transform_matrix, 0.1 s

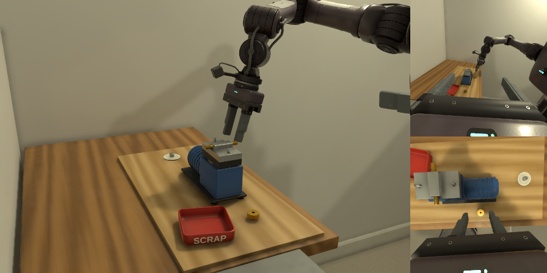R 493 -326 124, 25 -1 -97, 0 -100 1, 48. L 512 172 334, -3 -99 -10, -100 2 7, 110. Base. Camera 963 470 434, -42 -85 -33, -90 44 1
right matrix: 0.967 0.003 0.254 0.493 0.006 -1.000 -0.012 -0.326 0.254 0.013 -0.967 0.124; gripper: 0.048
left matrix: 0.070 -0.997 -0.032 0.512 -0.105 0.025 -0.994 0.172 0.992 0.073 -0.103 0.334; gripper: 0.110
base: 0.000 0.000 0.000

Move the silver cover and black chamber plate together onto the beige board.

right matrix: 0.889 -0.009 0.457 0.508 -0.002 -1.000 -0.015 -0.312 0.457 0.013 -0.889 0.176; gripper: 0.088
left matrix: 0.070 -0.997 -0.032 0.512 -0.106 0.024 -0.994 0.172 0.992 0.073 -0.104 0.334
